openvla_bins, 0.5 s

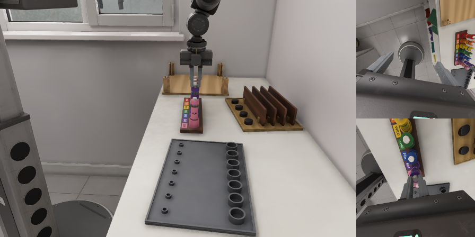R 64 -128 991, 0 91 42, 100 3 -6, 14. L -295 -492 1182, 0 91 42, 85 22 -47, 110. Camera 473, 0 -91 -42

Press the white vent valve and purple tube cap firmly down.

128 142 134 128 128 128 11 128 128 128 128 128 128 255
